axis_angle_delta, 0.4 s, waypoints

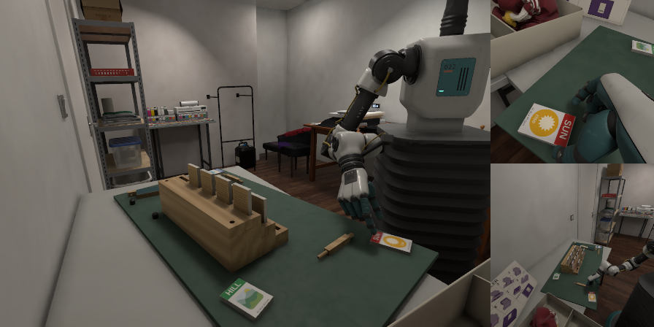R 413 -254 60, 19 46 -86, 93 -37 1, 43, tips 14 7 124, 15 86 125, 6 43 74, -10 40 66, -22 39 59. Base. Camera 1031 -403 387, -92 -27 -29, -27 96 -4

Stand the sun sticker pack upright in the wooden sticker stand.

position: 0.1 0.0 -3.6; rotation: 0.07 -0.35 -0.94 0.3; gripper: 4.3; thumb: 0.0 0.1 0.0; index: 0.0 0.0 0.0; middle: 0.0 0.0 -0.1; ring: 0.0 0.0 0.0; little: 0.1 0.0 0.0
base: 0.0 0.0 0.0
